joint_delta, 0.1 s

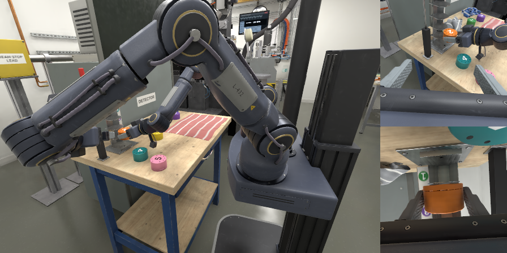R joints -23 70 12 81 53 -60 127, 671 44 907, 91 -13 -39, 14 99 0, 66. L joints 28 34 -9 77 56 79 -120, 558 331 1033, 43 -81 -39, -88 -47 0, 110. Torso joints 503. Base. Camera 121 686 1247, 30 -88 -37, -95 -31 -3

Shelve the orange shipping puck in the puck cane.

R509512498462500523479494
